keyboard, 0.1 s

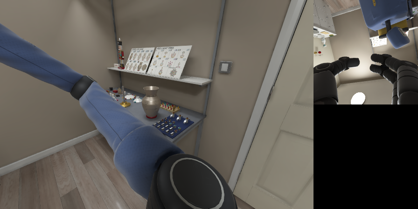R -374 -107 2, 65 23 -72, 76 -26 60, 26, tips 0 -27 159, 15 22 160, -15 22 160. Base. Head -72 22. Camera 1284, 0 38 92, 100 0 0

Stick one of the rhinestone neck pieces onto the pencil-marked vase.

> d12 r12 w24 k4 q3 j4 x4
